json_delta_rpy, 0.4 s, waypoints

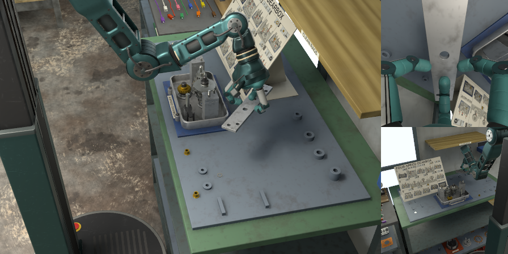R 527 -81 1016, 9 9 -99, -31 95 6, 30, tips 0 -32 139, 27 16 139, -5 3 126. Base. Camera 151 -1169 1941, 14 73 -66, 98 -19 -1

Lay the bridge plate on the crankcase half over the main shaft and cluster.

{"arm": {"position": {"x": -51.7, "y": 101.6, "z": 10.0}, "rotation": {"roll": 0.9, "pitch": 0.4, "yaw": 24.5}, "grip": 0.09, "thumb": {"thumb_x": 0.0, "thumb_y": 20.8, "thumb_z": -12.9}, "index": {"index_x": -26.9, "index_y": -14.9, "index_z": -19.1}, "middle": {"middle_x": 0.4, "middle_y": -0.4, "middle_z": -0.4}}}
